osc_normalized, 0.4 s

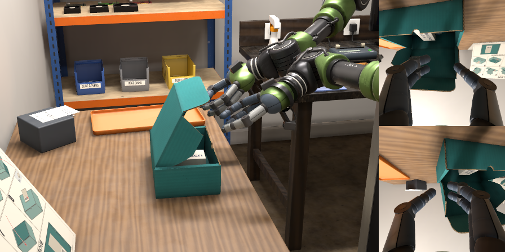R 376 -139 124, 80 24 -55, -29 96 -2, 22, tips 0 -20 145, 12 19 146, -12 19 147. L 350 56 155, 86 -9 -49, 15 99 8, 46, tips 0 32 146, 12 -31 147, -12 -31 147. Base. Camera 513 1135 596, -6 -92 -38, -100 8 -2

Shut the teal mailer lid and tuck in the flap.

[0.124, -0.097, -0.040, -0.298, 0.390, 0.462, 0.65, 0.000, 0.000, 0.000, 0.000, 0.000, 0.000, 0.000, 0.000, 0.000, -0.042, -0.212, 0.302, 0.208, 0.568, -0.300, 0.26, 0.000, 0.000, 0.000, 0.000, 0.000, 0.000, 0.000, 0.000, 0.000, 0.000, 0.000, 0.000]
